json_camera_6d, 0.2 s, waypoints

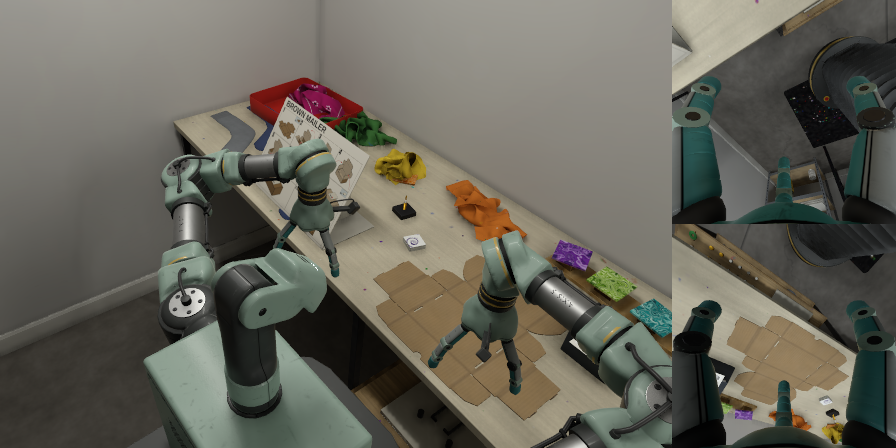R 256 239 927, -3 78 63, -64 -50 59, 142, tips 0 -82 147, 71 41 147, -71 41 147. L -54 61 1156, -3 77 63, 64 51 -58, 142, tips 0 82 147, 71 -41 147, -71 -41 147. Base. Camera 984, 3 -77 -63
{"right": {"position": [0.256, 0.239, 0.927], "rotation": [-0.772, 0.384, -0.507, -0.635, -0.501, 0.587], "gripper": 0.142, "thumb": [0.000, -0.082, 0.147], "index": [0.071, 0.041, 0.147], "middle": [-0.071, 0.041, 0.147]}, "left": {"position": [-0.054, 0.061, 1.156], "rotation": [0.772, -0.383, 0.508, 0.635, 0.505, -0.584], "gripper": 0.142, "thumb": [0.000, 0.082, 0.147], "index": [0.071, -0.041, 0.147], "middle": [-0.071, -0.041, 0.147]}, "base": [0.000, 0.000, 0.000]}

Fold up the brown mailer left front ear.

{"right": {"position": [0.256, 0.239, 0.927], "rotation": [-0.772, 0.384, -0.508, -0.635, -0.503, 0.586], "gripper": 0.142, "thumb": [0.000, -0.082, 0.147], "index": [0.071, 0.041, 0.147], "middle": [-0.071, 0.041, 0.147]}, "left": {"position": [-0.054, 0.061, 1.156], "rotation": [0.771, -0.383, 0.509, 0.636, 0.505, -0.584], "gripper": 0.142, "thumb": [0.000, 0.082, 0.147], "index": [0.071, -0.041, 0.147], "middle": [-0.071, -0.041, 0.147]}, "base": [0.020, 0.047, -0.025]}
